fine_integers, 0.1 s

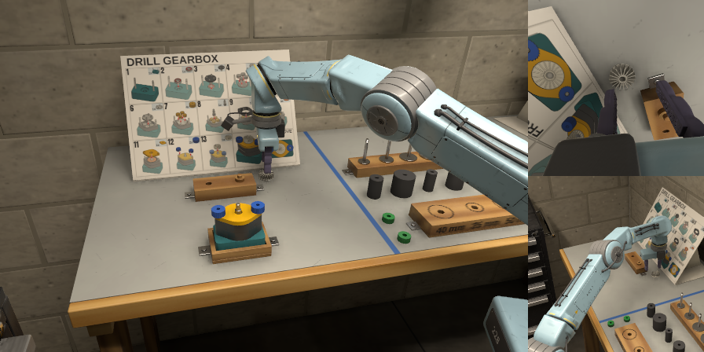R 651 -380 50, 0 0 -100, -26 97 0, 48. Base. Camera 506 486 506, 15 -85 -50, -98 -18 1
65137,-37979,5034,4139,-31133,-42,4755,0,0,0

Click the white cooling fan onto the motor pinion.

65334,-39027,3836,4530,-31066,35,4756,4,0,-1
